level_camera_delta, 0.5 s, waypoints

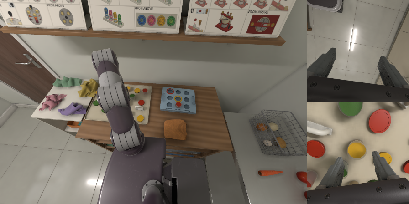R -235 746 505, 0 100 1, -95 0 -31, 64. L -411 645 -474, 0 100 0, -7 0 -100, 94. Base. Head -86 57. Camera 836, 0 84 54, 100 0 0

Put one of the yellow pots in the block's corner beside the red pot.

R502547495500500500500 L500500500 E501500
